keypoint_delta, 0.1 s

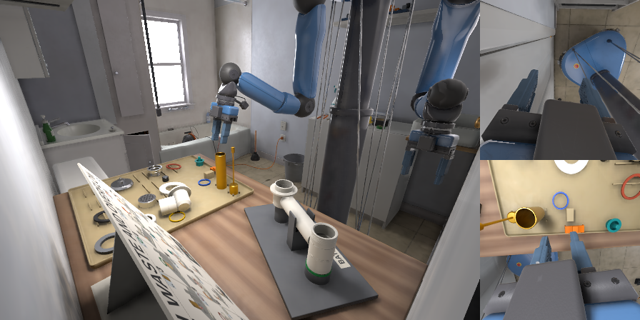R -77 251 789, -20 97 -12, -75 -7 66, 34. L 518 297 581, -6 99 -10, -54 5 84, 70. Base. Camera 1268, 0 39 92, 100 1 0

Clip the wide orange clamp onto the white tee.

R478546520511503512517504518 L500500500 B500500500
